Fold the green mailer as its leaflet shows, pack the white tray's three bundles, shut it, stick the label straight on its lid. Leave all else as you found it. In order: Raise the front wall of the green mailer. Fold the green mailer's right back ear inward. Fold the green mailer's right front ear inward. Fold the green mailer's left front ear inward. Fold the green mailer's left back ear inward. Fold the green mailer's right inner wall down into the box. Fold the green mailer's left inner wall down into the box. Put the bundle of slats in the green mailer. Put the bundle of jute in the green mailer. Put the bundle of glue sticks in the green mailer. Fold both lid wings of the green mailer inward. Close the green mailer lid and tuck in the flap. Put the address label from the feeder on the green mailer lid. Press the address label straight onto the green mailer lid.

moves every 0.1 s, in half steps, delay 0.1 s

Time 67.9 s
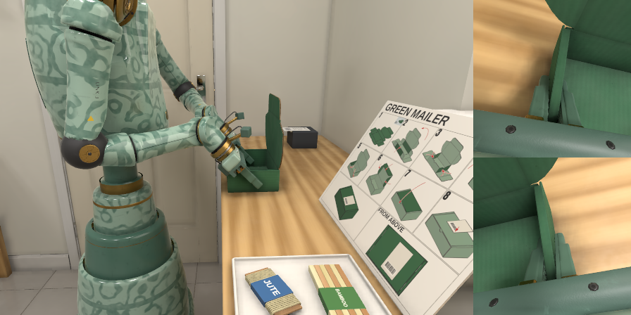C517 R518581454569572504506500400010e422541410 L516581511569572506507501400010e449525571

hold
R502494500501500496540 L501508498497502497520
R498472499501500498540 L501492498
R485428499499500506540e488498517 L493456498499500502500e502490510
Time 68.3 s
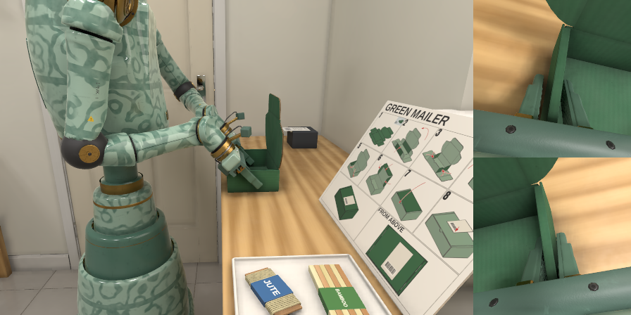C517 R517578454568573504506500400054e420542411 L516580510569573504506500400030e448525572

R473396490498498519532e488496542 L482420500500502510500e507482519
R476412452492490525500e499498531 L479408514501514514500e508462541
R488450408484480529500e516502500 L484416529503530514500
R497474379479472530500e532506478 L495438547508554508500
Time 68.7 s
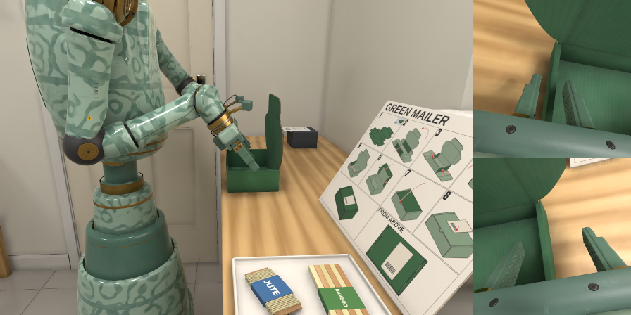C517 R513562441553585504516494401077e420541415 L512562514561579495490501400030e450517581

R501484370479468530500e542508471 L501458562509572504500
R514494373480460526500 L501468572509580502500
R531502377482450519500 L503468571507580502500
R542506378483446516500 L519470553508578506500
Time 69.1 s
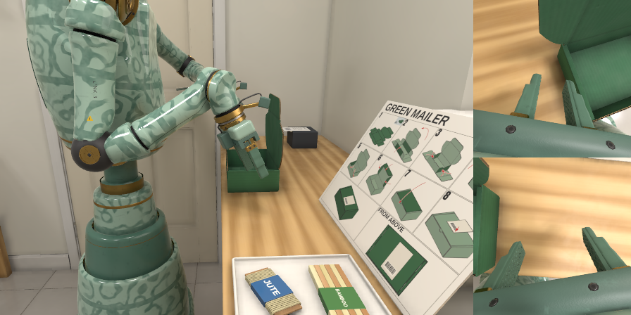C517 R516561418538592506544487411077e431542404 L513556527551581471444506417030e445494600

R546508379485446516500 L537474532509578510500
R546508377485444516500 L550478521511578512500e555454488
R545508375485444516500 L555476515511578512500
R545508375485442516500e565456422 L550476512510576514500
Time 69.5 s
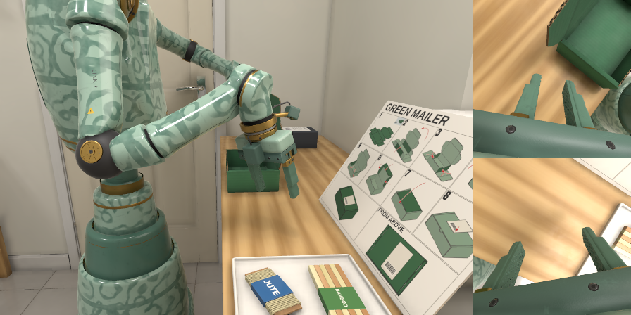C517 R525563392523597509577487438077e445535382 L522551532523587456408505461030e454483599

R547508373485442514500e567454438 L546478509509568512500
R547508373485442514500e570452450 L530486505504546507500
R545508374483442515500e572450459
R543506374483442515500e577446471
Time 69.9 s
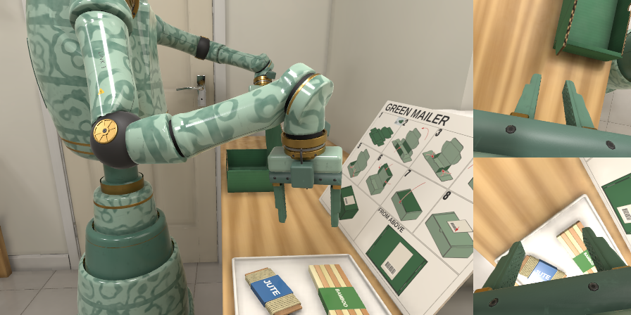C517 R535565365508599506597493478077e460525370 L528547533503589454400500494030e465482592

R543506376483444515500e581442478
R530506414488462509500
R513504462 L500500500
hold
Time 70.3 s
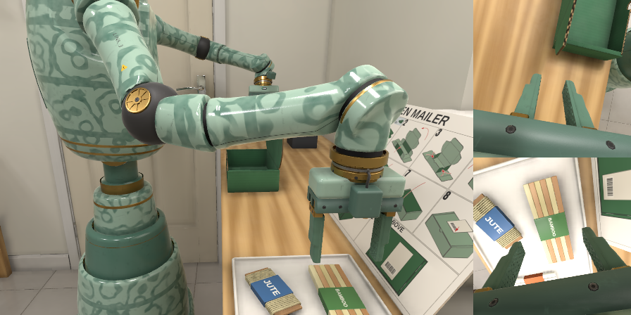C517 R541566347499600501600500506077e472516367 L529547533503589455400500494030e465482592

R499500502498500499500
hold
R500504502
R498538500
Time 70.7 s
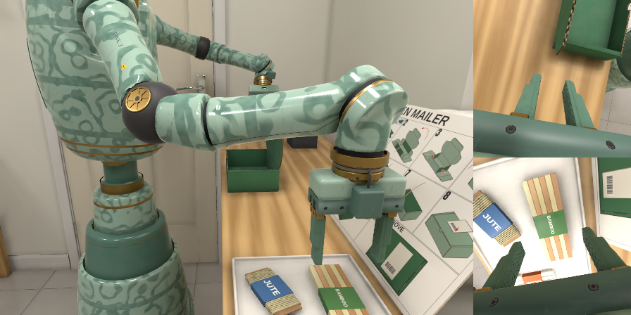C517 R541567347500600500600500506077e471516367 L528547533503589454400500494030e465482592

R496580499498498500500
R496588499
R498570500
R498538500
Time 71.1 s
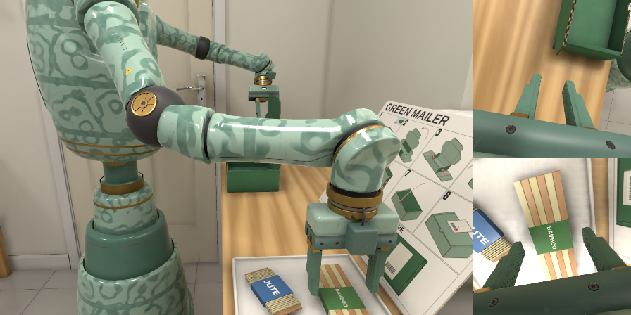C517 R540584347499600500600501507077e472518370 L528547533503589454400500494030e465482592

R498514500
hold
hold
R500500500500500498460
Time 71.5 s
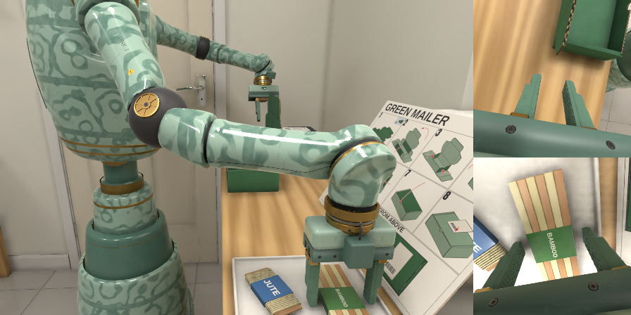C517 R540584347500600500600500507077e473519370 L528547533503589454400500494030e465482592

R500500500500500498460
R500500500500500500460
hold
hold
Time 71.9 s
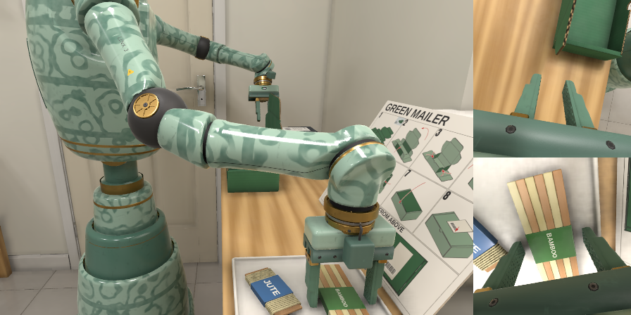C517 R540584347500600500600500507077e472519370 L528547533503589454400500494030e465482592

R498498500
R498498500500500500460
R500498500500500500490
R500496500500500500490
R498468500500500500490
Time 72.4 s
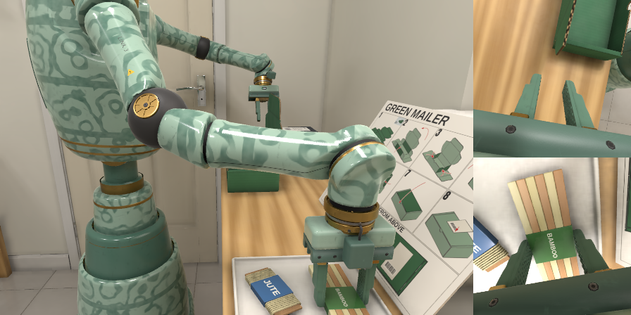C517 R540584347500600500600500507054e472519370 L528547533503589454400500494030e465482592

R498434500
R498440499
R500470498
hold
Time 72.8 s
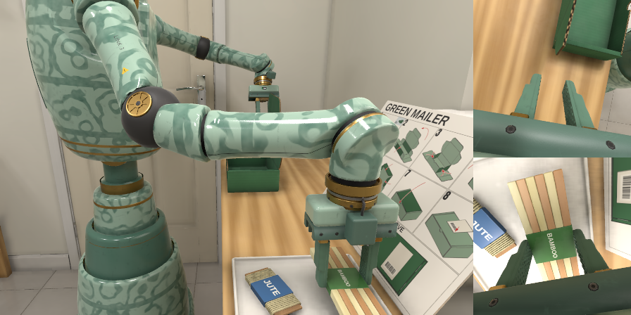C517 R540575347500600499600500507054e471518368 L528547533503589454400500494030e465482592

hold
R481490550
R461480600e449544519
R450476624
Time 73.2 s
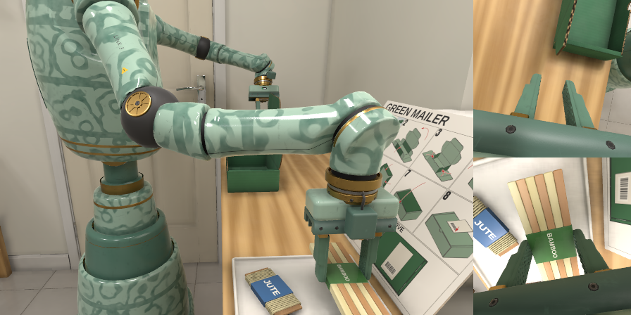C517 R537572357501600499600499507054e465522369 L528547533503589454400500494030e465482592

R452476623502500501500
R452478623
R454478621e476520518
R452482623
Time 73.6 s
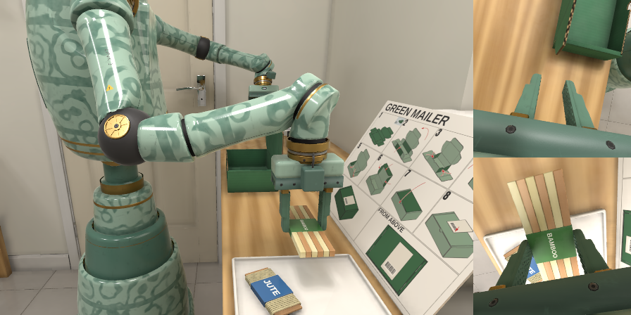C517 R529568379501600499600499507054e457528373 L528547533503589454400500494030e465482592

R452488623e493500498
R450492624
R452494621e516494498
R450492624503500503500e528494505
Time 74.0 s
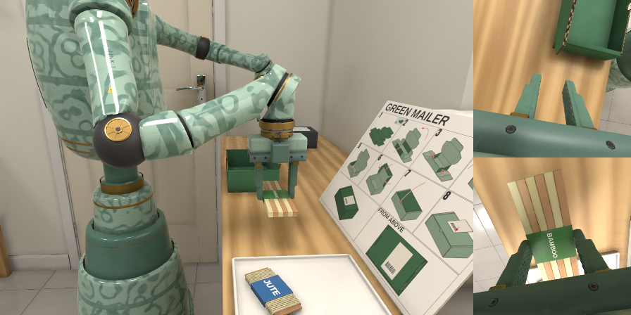C517 R519565405501600499600499507054e457528374 L528547533503589454400500494030e465482592

R453492625e542492512
R463494627e553498532
R476498628e564500550
R485498629e566502566
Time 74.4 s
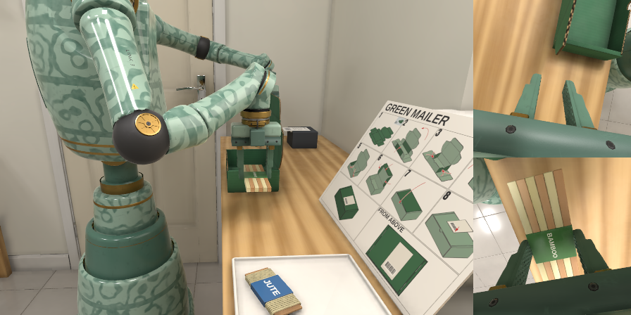C517 R511564432500600499600500507054e469528380 L528547533503589455400500494030e465482592

R487498631e561506582
R488498633e561500590
R489500632
R491500630
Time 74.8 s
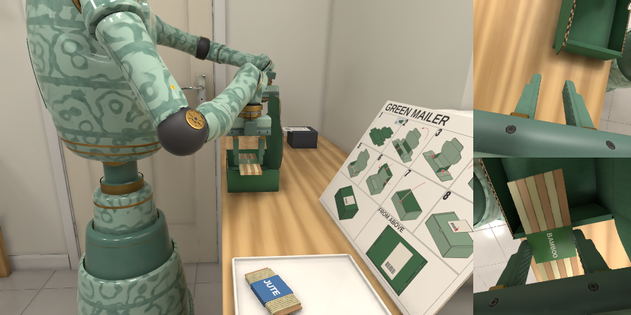C517 R510564459500600499600500507054e482528399 L528547533503589455400500494030e465482592

R491510622
R496552585
R503592545
R504594516
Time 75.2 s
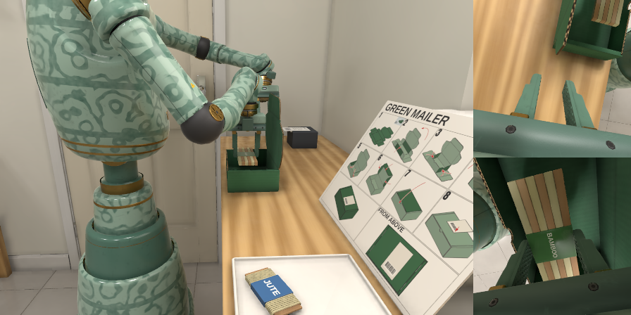C517 R509572480499600499600501507054e480531416 L528547533503589454400500494030e465482592

R503570503
R500538500
R500512500501500498500
hold
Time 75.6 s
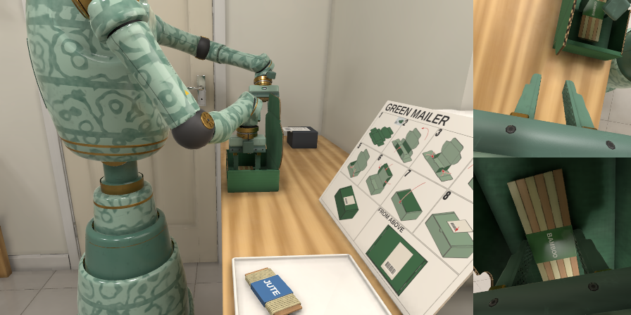C517 R509584481500600499600500507054e478532416 L528547533503589454400500494030e465482592

hold
R498476500500500500519
R498448499
R499418486
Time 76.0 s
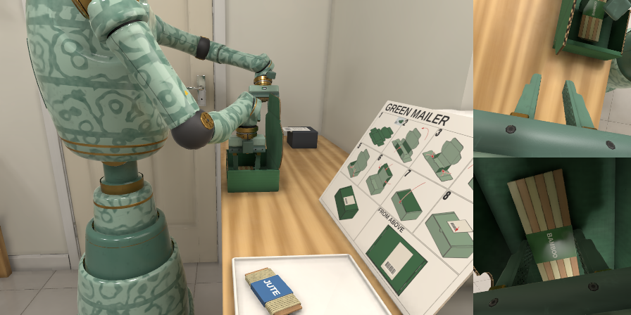C517 R509581481500600499600500507073e479532416 L528547533503589454400500494030e465482592

R498404467500500502500
R500422432503500505500e517484436
R501454397509500510500e498488402
R505482377514500515500e477492382
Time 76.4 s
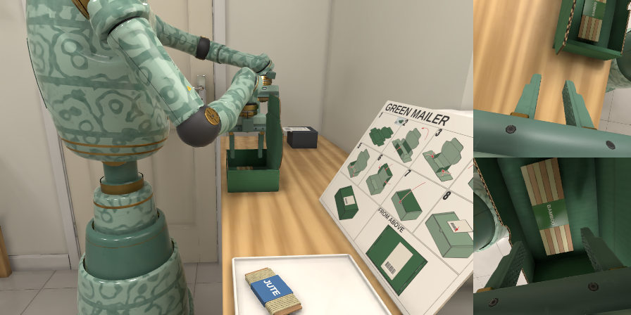C517 R509564468498600503600502507073e481529403 L528547533503589454400500494030e465482592

R506496373517498520500e463492383
R508502372517498520500e455486392
R510504372517498518500e453480402
R511504370514494513500e454476413
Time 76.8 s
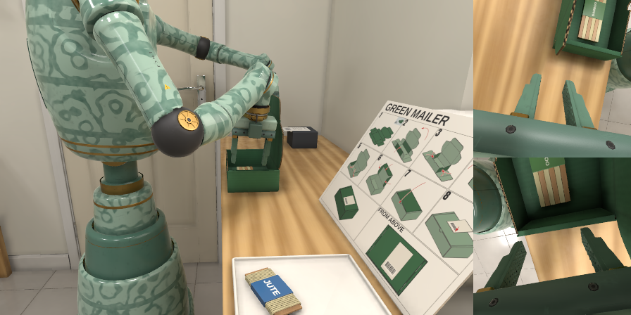C517 R510564445486598515599513508073e471526380 L528547533503589454400500494030e465482592

R511504370513488509500e456474422
R509502370510484506500e459472434
R509502370506484501500e459472442
R511504368501484496500e461474450
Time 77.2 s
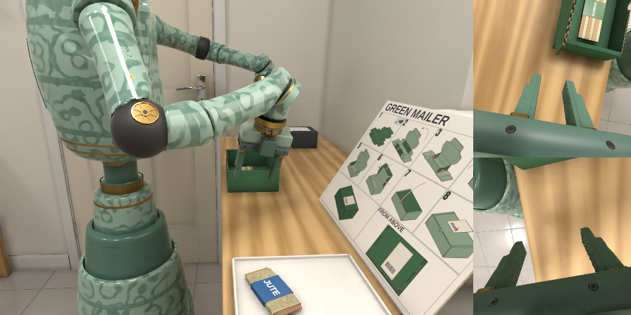C517 R512565413478595522596517520073e462521366 L528547533503589454400500494030e465482592

R511504368498484492500e461478460
R511504368493484489500e461482468
R510504366490484484500e459488477
R510504364485484481500e459498485
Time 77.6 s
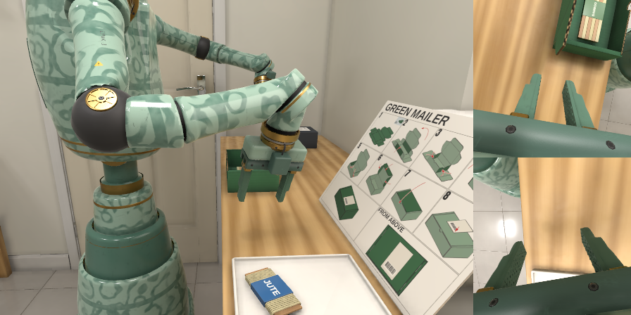C517 R514565385484597518594510531073e453517358 L528547533503589454400500494030e465482592

R510504364481484480500e460506496
R510504364478484477500e464512503
R509504370476486477500e467514508
R505504419482490486500e481512507
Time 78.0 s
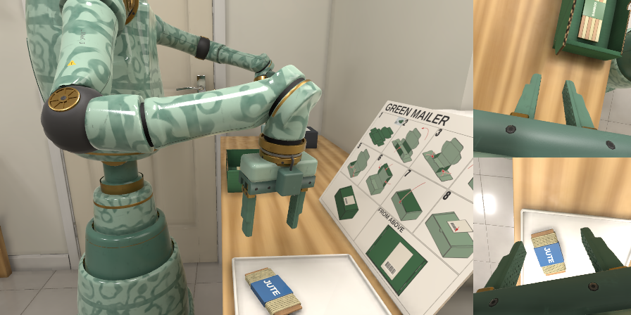C517 R516566360496600505592502540073e445518358 L528547533503589454400500494030e465482592

R501502469
hold
hold
hold
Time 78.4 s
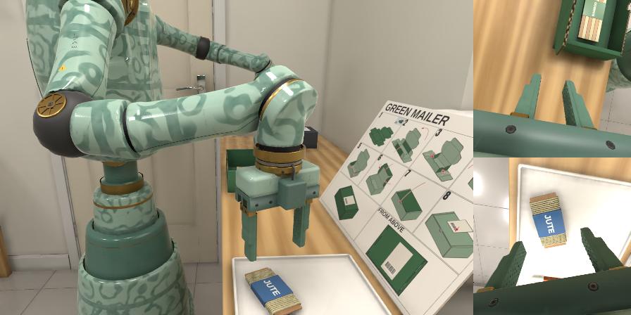C517 R516566353500600500590500543073e445519359 L528547533503589454400500494030e465482592

hold
R500546500500502500496
R500588498
R498590499
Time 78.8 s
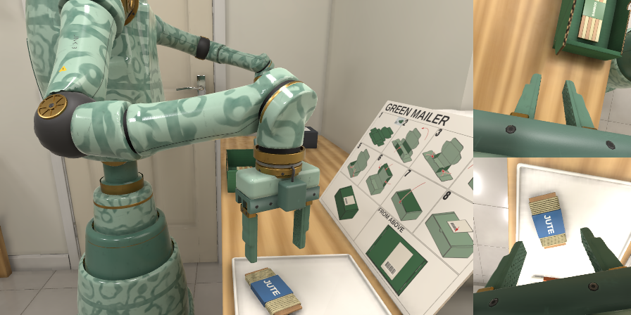C517 R516573353499600500591501542069e445523362 L528547533503589454400500493030e465482592

R498562500500500498500e498524527
R498532500
R498512500
hold
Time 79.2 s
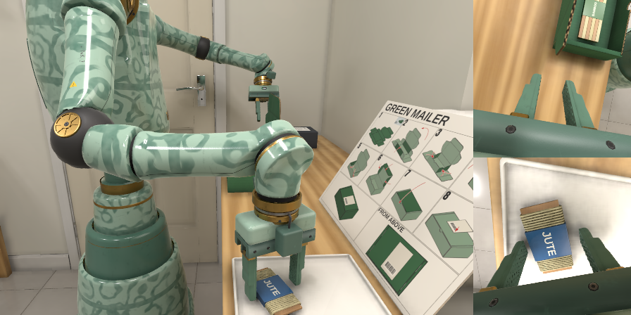C517 R516584353500600500591500542069e445526366 L528547533503589454400500494030e465482592

R500500500
R500498500500500500460
R498498499500500500460
R493494498500502500460
